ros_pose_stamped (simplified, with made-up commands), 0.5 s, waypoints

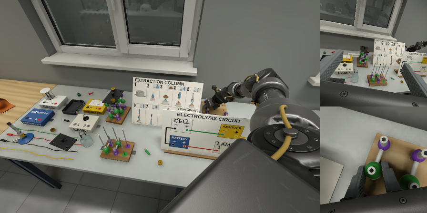R 490 -761 39, 50 -13 -86, -25 -97 0, 30. L 509 319 454, 44 -89 -7, -90 -44 0, 110. Base. Head -38 44. Camera 115 -50 741, 57 -44 -69, -61 -79 0
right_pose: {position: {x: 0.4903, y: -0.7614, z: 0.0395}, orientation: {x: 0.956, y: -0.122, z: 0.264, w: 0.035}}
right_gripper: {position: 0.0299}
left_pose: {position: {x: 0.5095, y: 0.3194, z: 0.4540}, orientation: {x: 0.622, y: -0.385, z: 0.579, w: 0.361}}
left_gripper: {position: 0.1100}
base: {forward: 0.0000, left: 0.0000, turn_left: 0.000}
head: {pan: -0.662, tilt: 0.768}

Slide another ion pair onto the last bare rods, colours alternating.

right_pose: {position: {x: 0.4906, y: -0.7619, z: 0.2300}, orientation: {x: 0.956, y: -0.122, z: 0.263, w: 0.036}}
right_gripper: {position: 0.0239}
left_pose: {position: {x: 0.5096, y: 0.3193, z: 0.4540}, orientation: {x: 0.622, y: -0.385, z: 0.579, w: 0.361}}
base: {forward: 0.0004, left: 0.0000, turn_left: 0.000}
head: {pan: -0.660, tilt: 0.768}
